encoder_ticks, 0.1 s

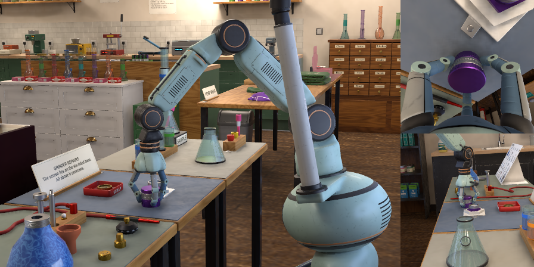R joints -46 30 100 -12 43 -145, 331 370 20, 0 1 -100, -94 -33 0, 50, tips 0 -34 146, 28 17 146, -27 15 146. Torso joints 144. Base. Camera -682 1743 539, 51 -84 -18, -86 -52 -1
1521,2385,3182,1915,2538,399,50,0,-34,146,28,17,146,-27,15,146,144,0,0,2048

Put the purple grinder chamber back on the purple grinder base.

1521,2384,3182,1915,2538,399,34,0,0,129,-11,-7,119,12,-6,119,144,0,0,2048
